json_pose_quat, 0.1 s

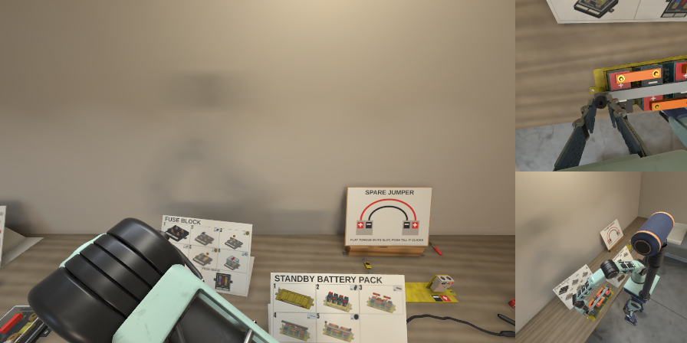R 277 504 124, 0 1 -100, 11 -99 -1, 24. Base. Camera 12 135 797, 90 0 -44, 0 -100 0
{"arm": {"position": [0.277, 0.504, 0.124], "rotation": [0.004, -0.999, -0.054, 0.002], "gripper": 0.024}, "base": [0.000, 0.000, 0.000]}

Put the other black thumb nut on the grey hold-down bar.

{"arm": {"position": [0.277, 0.505, 0.123], "rotation": [0.004, -0.997, 0.083, 0.003], "gripper": 0.013}}
